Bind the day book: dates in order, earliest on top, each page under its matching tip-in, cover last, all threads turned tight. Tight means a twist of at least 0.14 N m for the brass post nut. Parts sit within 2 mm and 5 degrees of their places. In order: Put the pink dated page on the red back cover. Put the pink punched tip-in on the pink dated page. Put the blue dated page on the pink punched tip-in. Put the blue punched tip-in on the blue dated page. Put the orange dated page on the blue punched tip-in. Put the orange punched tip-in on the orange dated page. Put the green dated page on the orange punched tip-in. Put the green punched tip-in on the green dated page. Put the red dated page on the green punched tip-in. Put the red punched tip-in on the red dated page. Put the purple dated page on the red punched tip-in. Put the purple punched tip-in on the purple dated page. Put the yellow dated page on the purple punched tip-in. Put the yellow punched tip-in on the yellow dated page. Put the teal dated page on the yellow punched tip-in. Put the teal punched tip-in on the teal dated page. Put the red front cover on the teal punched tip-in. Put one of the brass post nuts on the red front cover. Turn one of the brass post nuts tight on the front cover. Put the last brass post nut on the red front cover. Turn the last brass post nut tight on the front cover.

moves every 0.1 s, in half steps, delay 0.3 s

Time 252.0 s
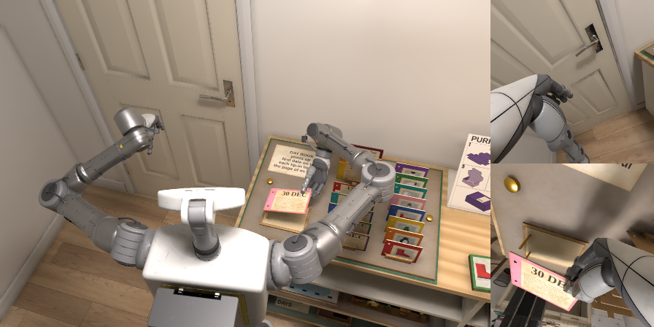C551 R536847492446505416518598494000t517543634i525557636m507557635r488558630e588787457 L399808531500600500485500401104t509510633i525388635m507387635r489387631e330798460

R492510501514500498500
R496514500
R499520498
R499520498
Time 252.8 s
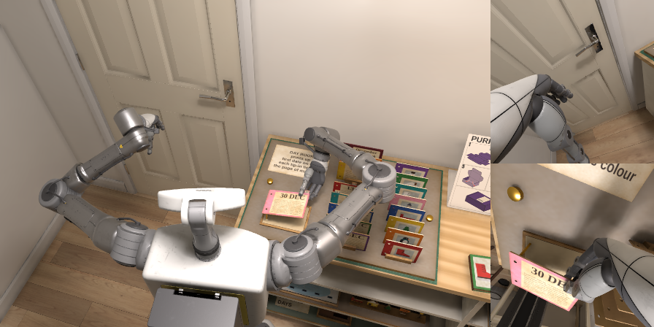C551 R534852494447515416519598505000t517543634i525557636m507557635r488558630e588788457 L399808531500600500485500401104t509510633i525388635m507387635r489387631e330798460

R498510496
Rr501498499
Rr501497498
Rr501496498
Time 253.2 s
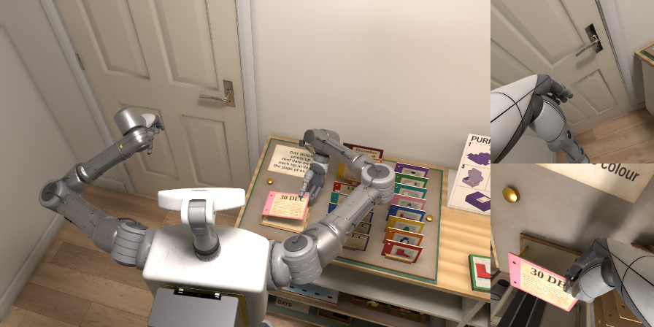C551 R534856494447515417519598505000t517543634i525557636m507557635r488558630e588790457 L400808531500600500485500401104t509510633i525388635m507387635r489387631e330798460

Ri498491497r500495498
R502500499
R502506499499500498500r499496499
R501516497498500496500
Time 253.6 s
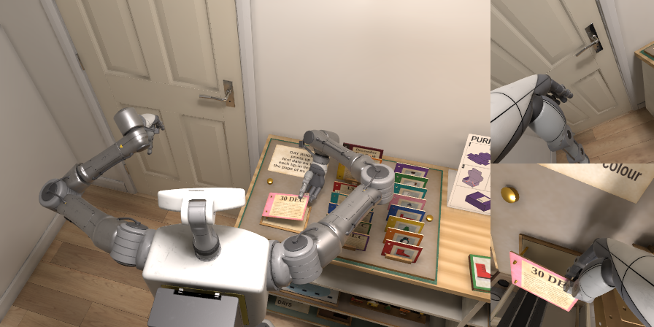C551 R534857494447515417519598505000t517543634i525557636m507557635r489557629e588790457 L399808531500600500485500401104t509510633i525388635m507387635r489387631e330798460

R499526498499498494500
R499534498499498492500
R498530496499500492500
R498522496499500494500
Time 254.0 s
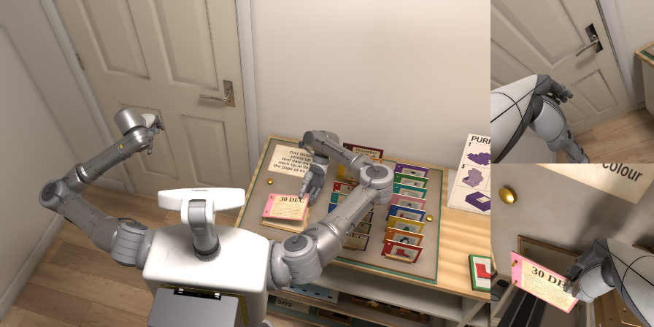C551 R534858494447515417521598504000t517543634i525558636m507557635r488556630e587791457 L399808531500600500485500401104t509510633i525388635m507387635r489387631e330798460

R499510498500500496500
hold
hold
hold
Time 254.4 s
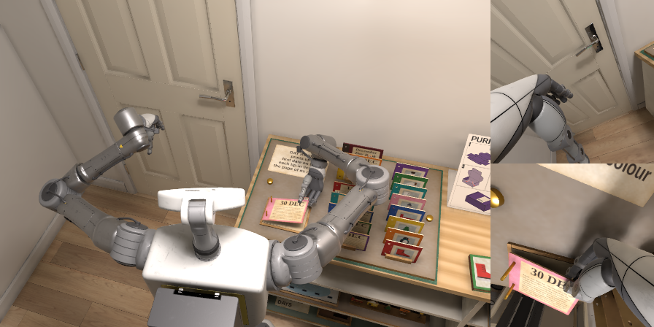C551 R534864494448517416525597503000t517543634i525557636m507557635r488557630e585794459 L399808531500600500485500401104t509510633i525388635m507387635r489387631e330798460

hold
Rt502510497i499496499m500497499r500500499
Rt500499500i500499500m500499500r500499500
Ri500501500m500501500r500501500
hold
Rt500500499i500502500m500502500r500501500
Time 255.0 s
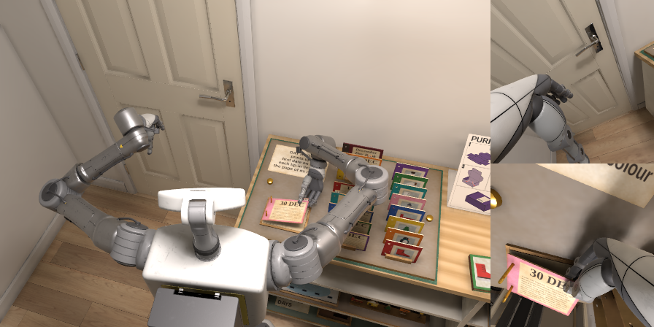C551 R534865494449517416526596504000t517543634i525558637m507557636r488558630e584794459 L400808531500600500485500401104t509510633i525388635m507387635r489387631e330799460

Ri500504501m500502500r500502500
Rt500497500i500510501m500505500r500505500
Rt499492500i501516498m500508500r500509501
Ri501515499r500507501
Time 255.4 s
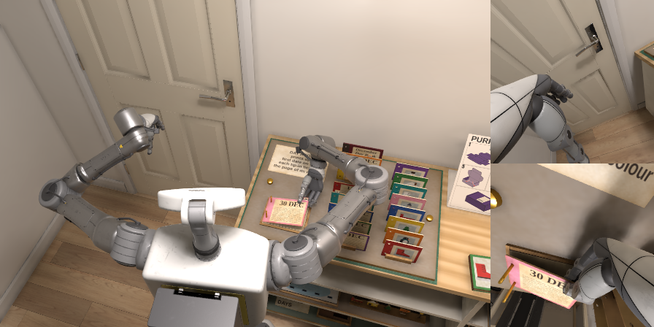C551 R534865494449517416526596503002t517540634i524556636m507559636r488559630e584794459 L399808531500600500485500401104t509510633i525388635m507387635r489387631e330798460

R501498497t499496500i501509499
Rt500501500i500499499m500503500
Rm500503500
Rt500501500i500496499m500504500
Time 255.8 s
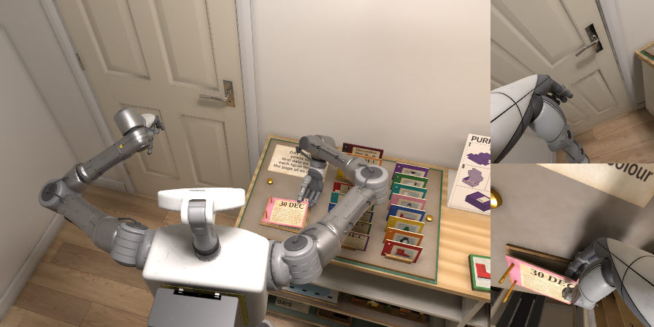C551 R534865494449517416526596503019t516533634i525571636m507565635r488567631e584794459 L399808531500600500485500401104t509510633i525388635m507387635r489387631e330798460

Rm500505501
R501498497
Rm500505502
R501498497m500505502
R501496497
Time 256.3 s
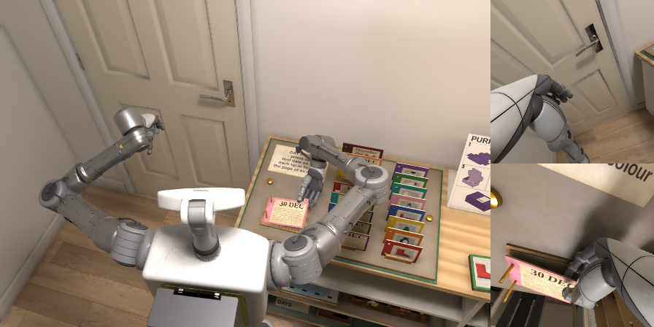C551 R534865494449517416526596504016t516534634i525568635m507565634r488567631e584794459 L399808531500600500485500401104t509510633i525388635m507387635r489387631e330799460

R504494505
R508494518
R514490537m499500500
R517482554502500499500m500498499
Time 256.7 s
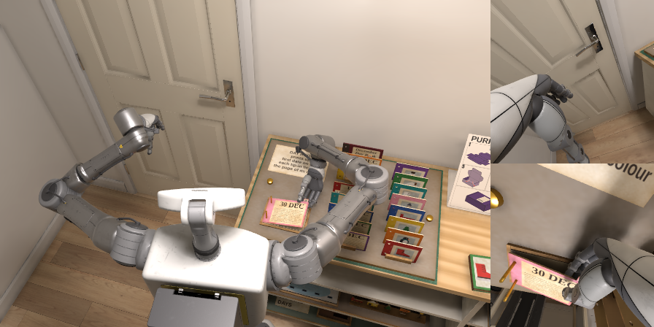C551 R533864494449517416527596504017t516534634i525568635m507567635r488567631e585794459 L399808531500600500485500401104t509510633i525388635m507387635r489387631e330799460

R516456547510500498500m500497499e477474523
R510416524523498497500e522440495
R511388504533496495500e551416471
R511378495535496496500e553412462
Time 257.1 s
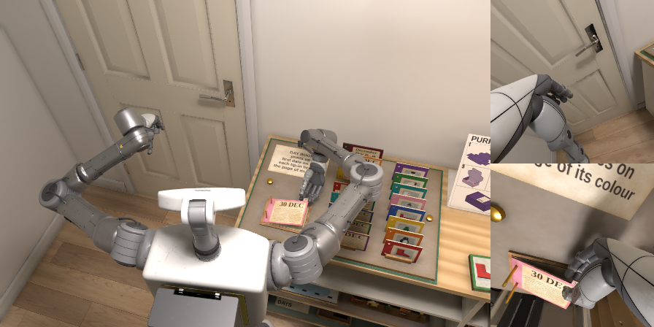C551 R536863499448517416526596503018t516534634i525568635m506570636r488568631e580794463 L400808531500600500485500401104t509510633i525388635m507387635r489387631e330799460

R524386494537496495500
R544402492537496495500
R568426486536494493500
R592452480534494494500
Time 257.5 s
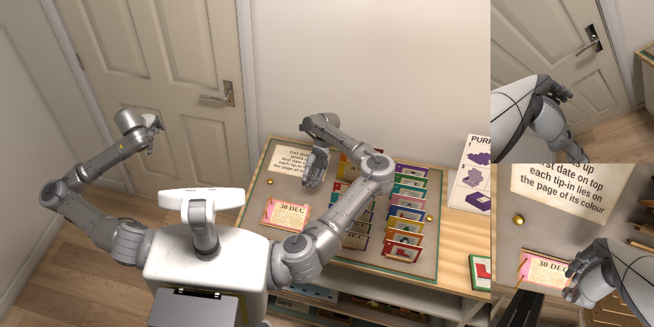C551 R538846505451533419529594520017t516534634i525568635m506567635r488568631e588778458 L399808531500600500485500401104t509510633i525388635m507387635r489387631e330798460

R605474476535496496500
R613488473531496495500
R613494473531496495500
R613498473531496495500e537484414
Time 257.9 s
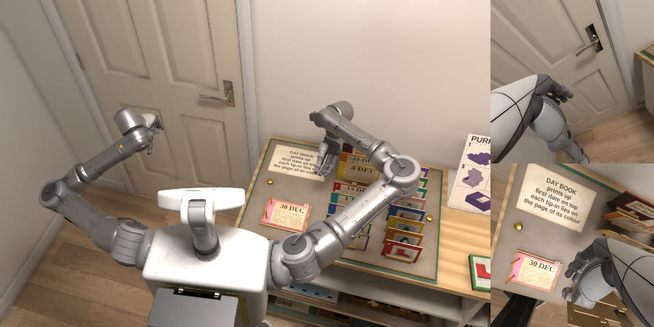C551 R551828503456558431532582548017t516534634i525568635m506567635r488568631e601766443 L399808531500600500485500401104t509510633i525388635m507387635r489387631e330798460

R613498473531496495500e532484412
R610498472530496494500e525484413
R610498472530498494500e520486420
R611498474531498495500e514484422
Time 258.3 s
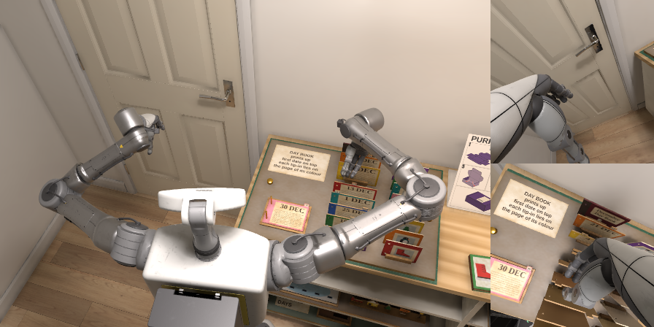C551 R575827499460573445533567566017t516534634i525568635m506567635r488568631e611762423 L400808531500600500485500401104t509510633i525388635m507387635r489387631e330798460

R611498474531496495500
R610498472530496494500
R610498472530496494500
R610500472530498494500
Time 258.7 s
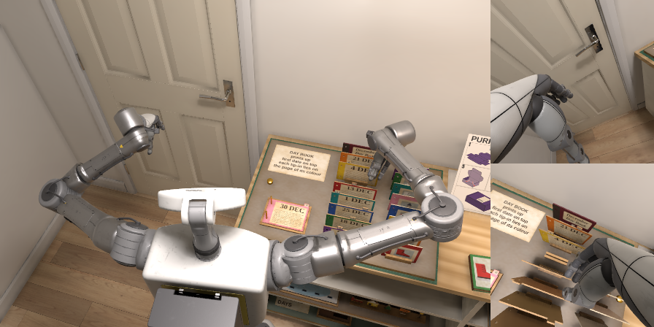C551 R599828494464585462533550580017t516534634i525568635m506567635r488568631e615759404 L400808531500600500485500401104t509510633i525388635m507387635r489387631e330798460

R606506469533498495500
R599520461536496493500
R581538456536496493500
R558556453534496494500
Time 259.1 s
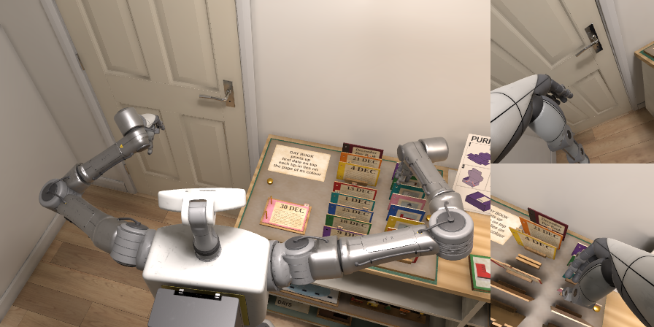C551 R622828490468593480532531590017t516534634i525568635m506567635r488568631e616756391 L400808531500600500485500401104t509510633i525388635m507387635r489387631e330798460

R534566463526498495500
R515570480
R502562495
R497550499
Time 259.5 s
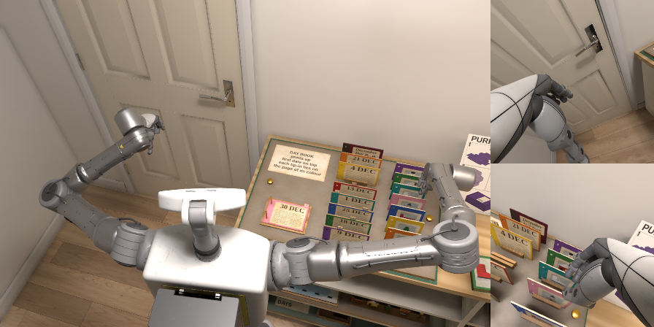C551 R640836483472596503530506595017t516534634i525568635m506567635r488568631e615753382 L400808531500600500485500401104t509510633i525388635m507387635r489387631e330798460

R497530497
R497512497
hold
hold
